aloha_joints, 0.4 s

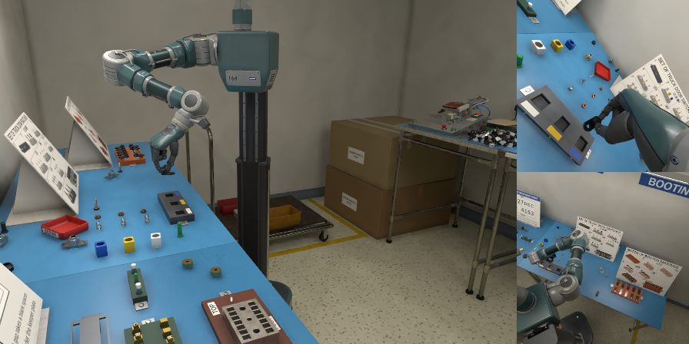R joints 80 34 -107 112 -134 101 -60, 479 -122 1030, -11 -14 -98, 78 -63 1, 0, tips 15 37 124, 16 59 124, 6 44 66, -10 41 58, -21 41 53. Torso joints 881. Base. Camera 1518 475 1389, -92 -26 -30, -27 96 1
[1.402, 0.586, -1.870, 1.963, -2.332, 1.761, -1.053, 0.00, 0.015, 0.037, 0.124, 0.016, 0.059, 0.124, 0.006, 0.044, 0.066, -0.010, 0.041, 0.058, -0.021, 0.041, 0.053, 0.881, 0.000, 0.000, 0.000]

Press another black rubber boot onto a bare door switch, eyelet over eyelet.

[1.403, 0.770, -2.002, 2.066, -2.358, 1.714, -0.902, 0.00, 0.017, 0.046, 0.121, 0.018, 0.050, 0.122, 0.006, 0.044, 0.063, -0.011, 0.042, 0.056, -0.021, 0.041, 0.051, 0.880, 0.000, 0.000, 0.000]
